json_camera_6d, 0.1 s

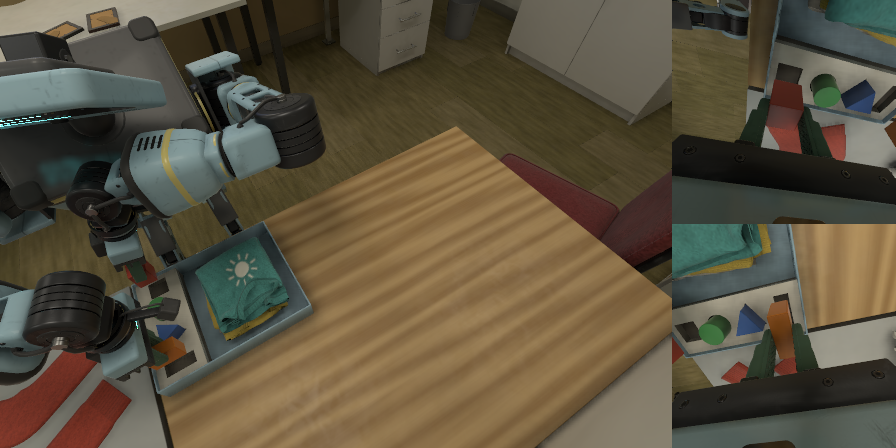R -304 217 569, 7 56 83, 51 70 -51, 21. L -395 87 666, -16 66 74, 51 69 -51, 35. Base. Camera 1456, -6 -56 -83
{"right": {"position": [-0.304, 0.217, 0.569], "rotation": [0.859, -0.455, 0.236, 0.508, 0.695, -0.509], "gripper": 0.021}, "left": {"position": [-0.395, 0.087, 0.666], "rotation": [0.843, -0.299, 0.446, 0.514, 0.690, -0.510], "gripper": 0.035}, "base": [0.000, 0.000, 0.000]}

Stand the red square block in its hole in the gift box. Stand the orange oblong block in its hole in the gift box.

{"right": {"position": [-0.305, 0.228, 0.585], "rotation": [0.859, -0.455, 0.235, 0.508, 0.695, -0.509], "gripper": 0.011}, "left": {"position": [-0.396, 0.099, 0.681], "rotation": [0.844, -0.298, 0.446, 0.513, 0.691, -0.509], "gripper": 0.025}, "base": [0.000, 0.000, 0.000]}
